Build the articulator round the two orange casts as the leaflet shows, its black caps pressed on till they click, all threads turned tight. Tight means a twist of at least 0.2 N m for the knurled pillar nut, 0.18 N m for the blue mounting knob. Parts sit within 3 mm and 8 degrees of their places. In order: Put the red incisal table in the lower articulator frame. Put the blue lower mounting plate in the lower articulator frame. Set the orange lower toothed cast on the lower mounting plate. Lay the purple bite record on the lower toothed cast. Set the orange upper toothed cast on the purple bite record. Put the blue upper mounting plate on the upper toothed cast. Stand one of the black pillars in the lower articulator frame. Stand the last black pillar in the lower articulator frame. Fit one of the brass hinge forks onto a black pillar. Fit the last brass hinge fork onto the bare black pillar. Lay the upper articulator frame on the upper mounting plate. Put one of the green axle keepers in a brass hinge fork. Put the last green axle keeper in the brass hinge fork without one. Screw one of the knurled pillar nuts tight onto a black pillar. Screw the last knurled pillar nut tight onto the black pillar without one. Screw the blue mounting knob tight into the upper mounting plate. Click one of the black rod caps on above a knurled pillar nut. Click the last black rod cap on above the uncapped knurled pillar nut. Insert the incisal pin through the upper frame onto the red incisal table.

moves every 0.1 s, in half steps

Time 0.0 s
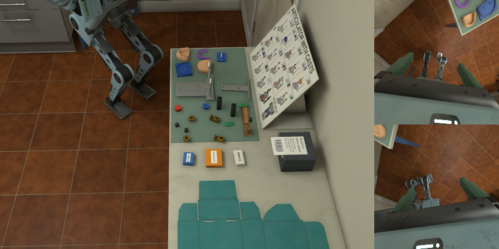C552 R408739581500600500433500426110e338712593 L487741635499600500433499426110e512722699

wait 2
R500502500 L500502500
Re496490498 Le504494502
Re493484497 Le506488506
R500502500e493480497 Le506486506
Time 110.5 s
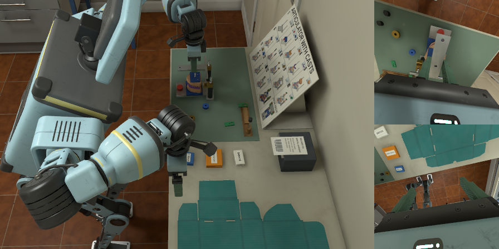C552 R491739391500600500504500400110e430685343 L501776533500600499495501600027e459720599

L497518499
hold
L500500500
hold
hold
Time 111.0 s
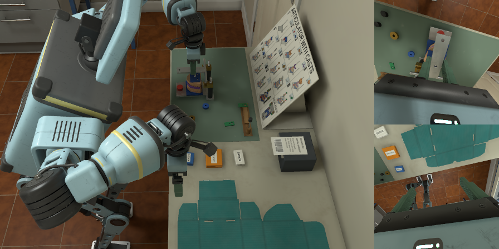C552 R491739391500600500504500400110e430685343 L500778533499600499495501600027e459721599

L499502498502500499500
L497506499
L497508499
L498508501
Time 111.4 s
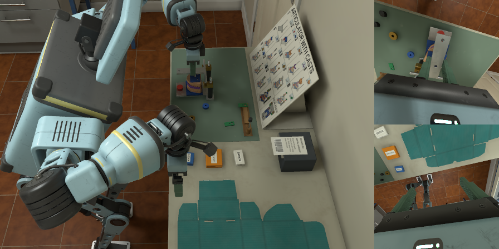C552 R491739391500600500504500400110e430685343 L500779533500600500495500600027e460721599

L500508500
L500510500
L500510500
L500508500
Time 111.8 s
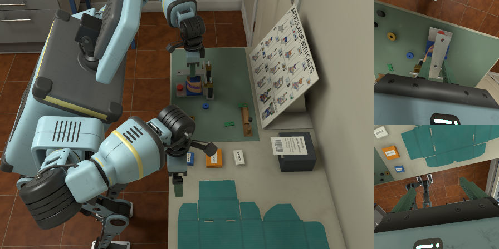C552 R491739391500600500504500400110e430685343 L500781533500600500495500600027e460722599

L500508500
L500508500
L500508500
L500508500
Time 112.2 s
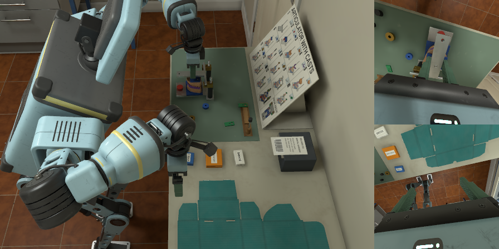C552 R491739391500600500504500400110e430685343 L500783533500600500495500600027e460723599

L500510500
L500510500
L500508500
L500508500
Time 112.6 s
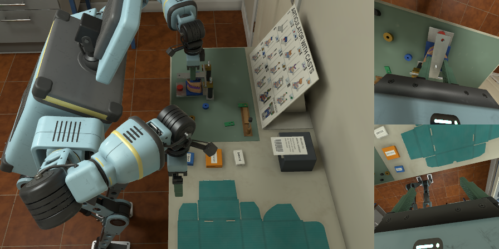C552 R491739391500600500504500400110e430685343 L500786533500600500495500600027e460724599

hold
hold
L500500500
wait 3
L500500500500500500510
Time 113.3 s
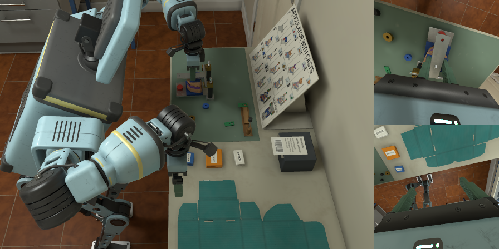C552 R491739391500600500504500400110e430685343 L500786533500600499495501600027e460724599

L500500500500500500508
hold
hold
L500494500
L502476499500502500500
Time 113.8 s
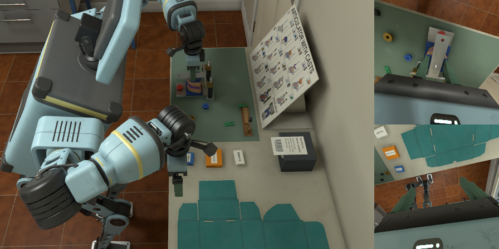C552 R491739391500600500504500400110e430685343 L500786533500600499495500600035e460724599

L510458496500510500514
L529448486500526500500
L550450478501546502500
L566464470501562502500
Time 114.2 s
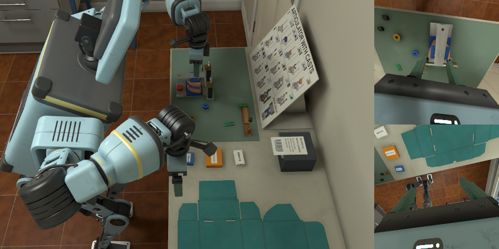C552 R491739391501600500504500400110e430685343 L506775530499600500514500599049e464720595

L576478466500570500500e549488450
L577490465500572500500e550492445
L577498465500574500500
L577504465500574500500
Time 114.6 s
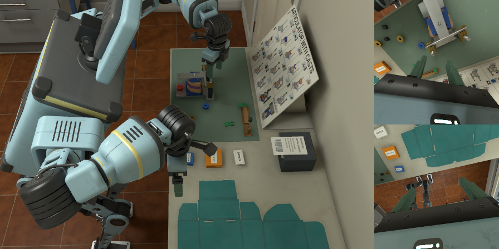C552 R491739391500600500504500400110e430685343 L523772523499600500563501577049e475719583

L579510464499574498500
L579520464499574498500
L578532467499572498500
L572550468500566500500
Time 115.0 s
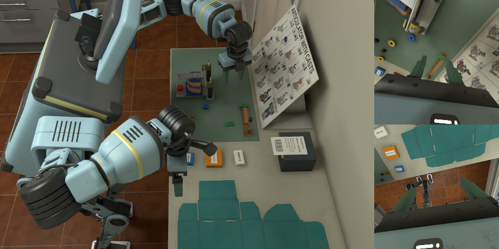C552 R491739391500600500504500400110e430685343 L540776515499600500595501532049e485723569

L559570474500554500500
L539586483499536498500
L522586493501520497500e508538483
L509568499501508497500e505526492
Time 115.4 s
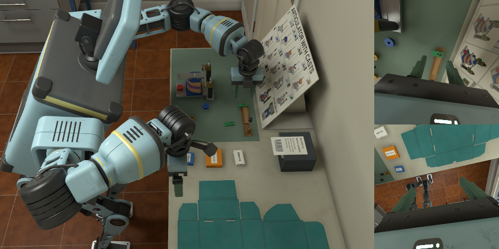C552 R491739391500600500504500400110e430685343 L549793511499600500600501503049e490732560

L502544499
L500520500
hold
hold
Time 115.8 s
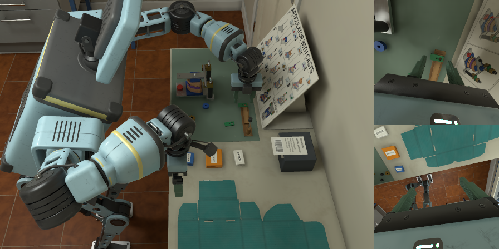C552 R491739391500600500504500400110e430685343 L549799511500600500600500503049e490735559

hold
L500512500
L502522499500502500500
L500526500
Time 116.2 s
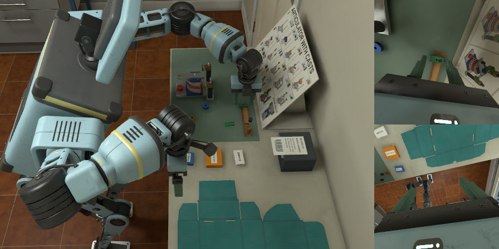C552 R491739391500600500504500400110e430685343 L550802511500600500600500502049e490736559

L500522500499500498482
L500514500
hold
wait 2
L500500500500500500491
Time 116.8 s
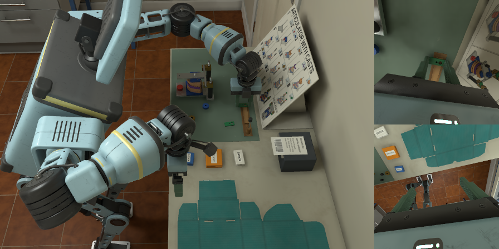C552 R491739391500600500504500400110e430685343 L550804511500600500600500502036e490738559

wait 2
L497482502
L491464508
L474446526
L455438545
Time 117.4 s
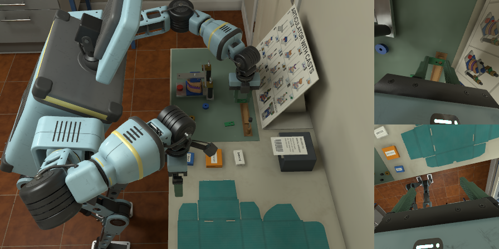C552 R491739391500600500504500400110e430685343 L547797514501600500600499502036e488734564

L441432561500498500500
L432432569
L426434573499498503500
L423438573
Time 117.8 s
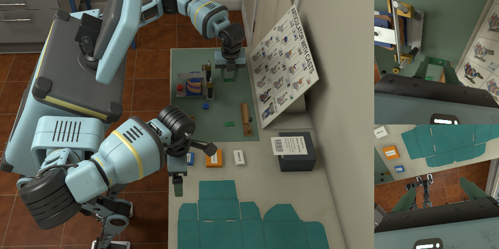C552 R491739391500600500504500400110e430685343 L533783528501600499600499503036e477727582

L426444573501498502500e432472572
L427450572501498502500
L437466561
L453482546
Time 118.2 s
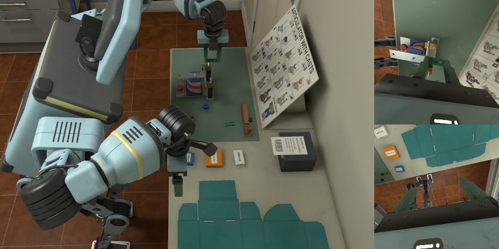C552 R491739391501600500504500400110e430686343 L518772542501600500600499504036e463723597

L472504527
L489514509
L497514502
hold
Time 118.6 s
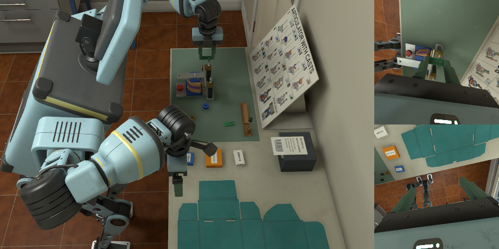C552 R491739391500600500504500400110e430686343 L514774546500600500600500504036e459724600

hold
hold
L502502499500498500500
L502506499
L502510499500498500500
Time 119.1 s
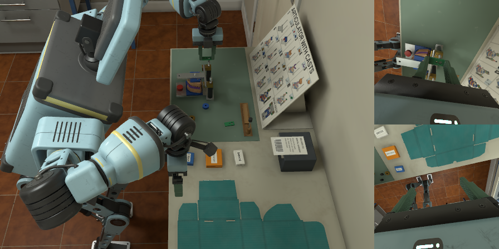C552 R491739391500600500504500400110e430686344 L514774546500600500600500505036e459725600

L502510499
L502510499
L499508503
L499508503
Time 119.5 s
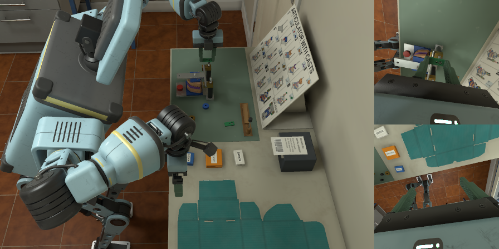C552 R491739391500600500504500400110e430686344 L514776546500600500600500506036e459725600

L500510500
L500510500
L500510500
L500510500
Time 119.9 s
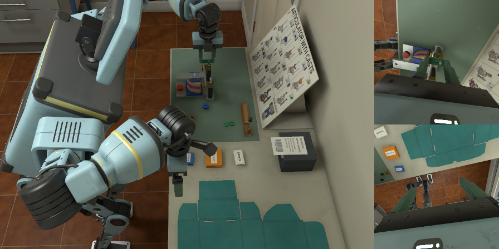C552 R491739391500600500504500400110e430686344 L514778546500600500600500506036e459726600

L500510500
L500510500
L500510500
L500510500
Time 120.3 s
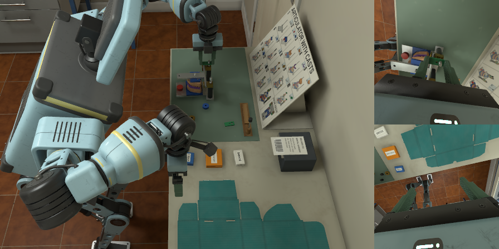C552 R491739391500600500504500400110e430686344 L514780546500600500600500506036e459727600

L500510500
L500510500
L500510500
L500510500
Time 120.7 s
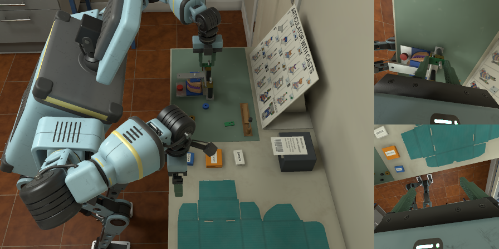C552 R491739391500600500504500400110e430686344 L514783546500600500600500506036e459728600

L500510500
L500508500
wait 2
L500500500500500500500
hold
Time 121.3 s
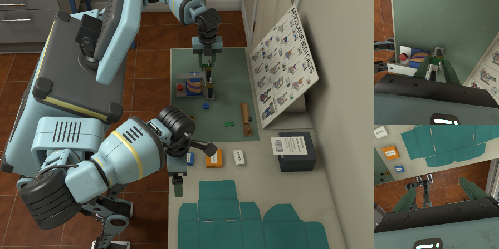C552 R491739391500600500504500400110e430686344 L514784546501600500600499506036e459729601

hold
hold
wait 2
L500500500500500500510
L500500500500500500507
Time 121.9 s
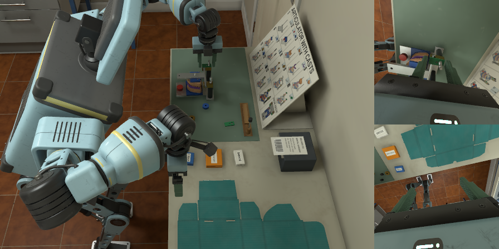C552 R491739391500600500504500400110e430686344 L514784546501600500600499506046e459729601

hold
hold
L501490497
L503470493500504500500
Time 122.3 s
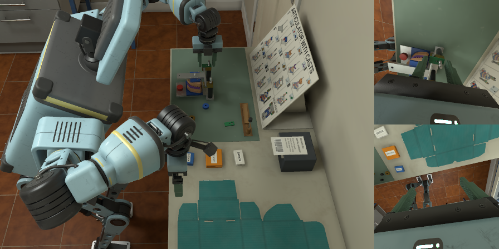C552 R491739391500600500504500400110e430686344 L514782546501600500600499505043e459728600

L510456475500518500486
L521456444501542502500
L534462415501562502500
L539474397500572500500
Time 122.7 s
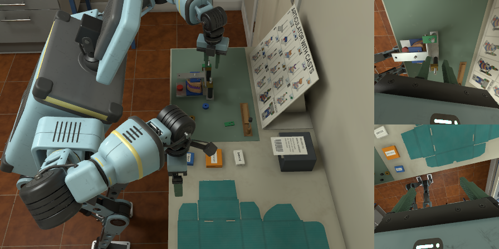C552 R491739391500600500504500400110e430686344 L520773532500600500595500470029e468724593

L540486392500578500500e569484418
L541496393500580500500e566490410
L543504392500578500500e560498408
L540518392500578500500
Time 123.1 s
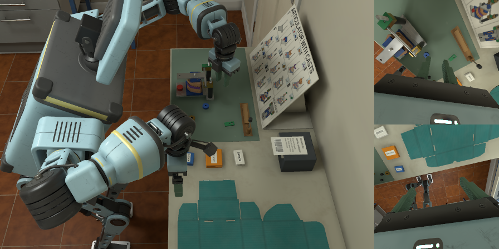C552 R491739391500600500504500400110e430686344 L529773508500600500562500422029e483722573

L538536400500572500500
L534556415500562500500
L525578435500548500500
L516594459499530498500
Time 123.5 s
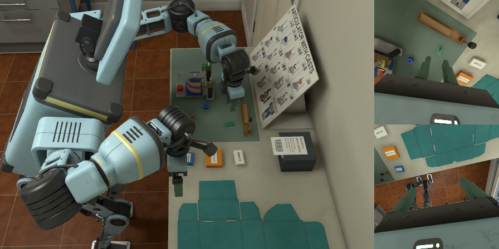C552 R491739391500600500504500400110e430686344 L535787491499600501524501403029e491729555

L510592482499514498500
L504574495499506498500
L500546500
L498520501
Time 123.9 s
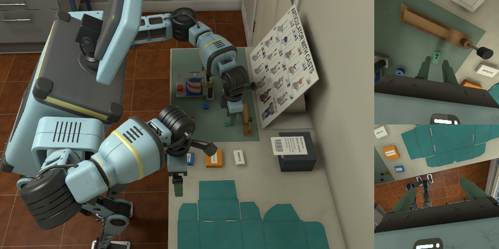C552 R491739391500600500504500400110e430686344 L536800489500600500519500402029e492738552

hold
hold
L501512502
L501526502501498502500
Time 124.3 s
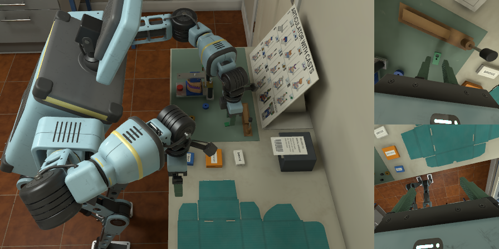C552 R491739391500600500504500400110e430686344 L536802489500600500520500402029e492738553

L500530500
L499526498500500500483
L500516500
hold
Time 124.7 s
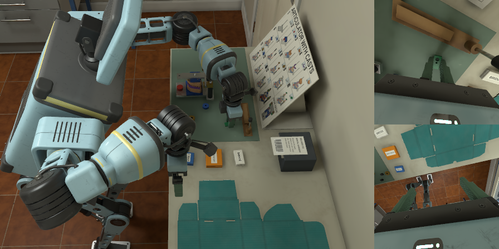C552 R491739391500600500504500400110e430686344 L536807489500600500520500402017e492741552

L503500501500500500493
L500500500
L499500498500500500493
L500500500
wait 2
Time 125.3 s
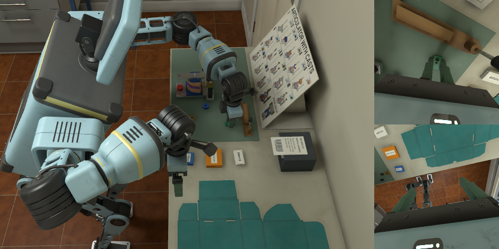C552 R491739391500600500504500400110e430686344 L536807489500600500520500402017e492741552

L500484500
L499464503
L493440511e496462517
L483424525500504500500e492454531
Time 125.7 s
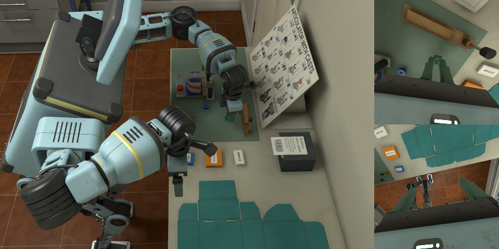C552 R491739391500600500504500400110e430686344 L535797491500600500520500402017e492737554

L472418546500506500500e480452555
L461418562499508503500
L455424574499510503500
L451436579500510500500
